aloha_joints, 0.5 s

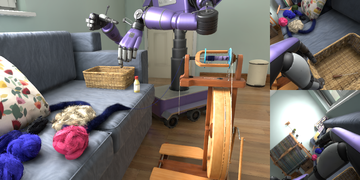R joints 42 21 -27 108 -105 45 -131, 767 33 960, -17 97 -19, 97 20 13, 168, tips 26 -18 216, 37 182 218, 7 183 219, -22 184 213, -49 181 180. L joints 64 47 -66 122 41 -92 110, 708 247 662, -1 -36 -93, -77 -59 23, 47, tips 26 -30 218, 27 -131 220, 11 -76 130, -17 -70 116, -37 -68 104. Torso joints 280. Camera 1267 1570 885, -41 -86 -29, -90 44 -4
[1.115, 0.819, -1.159, 2.135, 0.716, -1.613, 1.926, 0.28, 0.026, -0.030, 0.218, 0.027, -0.131, 0.220, 0.011, -0.076, 0.130, -0.017, -0.070, 0.116, -0.037, -0.068, 0.104, 0.736, 0.374, -0.474, 1.893, -1.837, 0.787, -2.290, 1.00, 0.026, -0.018, 0.216, 0.037, 0.182, 0.218, 0.007, 0.183, 0.219, -0.022, 0.184, 0.213, -0.049, 0.181, 0.180, 0.280]

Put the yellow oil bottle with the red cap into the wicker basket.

[0.970, 1.069, -1.160, 2.299, 0.500, -1.483, 2.075, 0.26, 0.027, -0.033, 0.217, 0.027, -0.130, 0.219, 0.011, -0.076, 0.130, -0.017, -0.070, 0.116, -0.037, -0.068, 0.104, 0.736, 0.375, -0.474, 1.895, -1.843, 0.788, -2.284, 1.00, 0.026, -0.018, 0.216, 0.037, 0.182, 0.218, 0.007, 0.183, 0.219, -0.022, 0.184, 0.213, -0.049, 0.181, 0.180, 0.279]
